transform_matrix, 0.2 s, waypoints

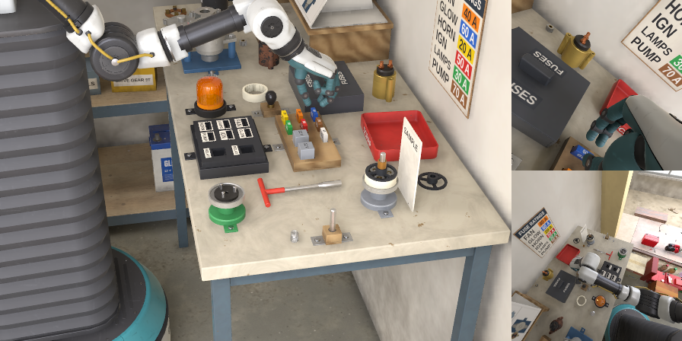R 609 -267 66, 0 0 -100, 100 -5 0, 15, tips 15 32 124, 23 62 126, 6 62 125, -10 40 66, -21 39 60. Base. Camera 144 -1679 895, 19 80 -56, 97 -24 -1
matrix: 0.049 0.999 0.000 0.609 0.999 -0.049 0.000 -0.267 0.000 0.000 -1.000 0.066; gripper: 0.015; thumb: 0.015 0.032 0.124; index: 0.023 0.062 0.126; middle: 0.006 0.062 0.125; ring: -0.010 0.040 0.066; little: -0.021 0.039 0.060
base: 0.000 0.000 0.000

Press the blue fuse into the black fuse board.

matrix: 0.061 0.998 0.004 0.608 0.998 -0.061 -0.004 -0.267 -0.004 0.004 -1.000 0.050; ring: -0.010 0.040 0.067
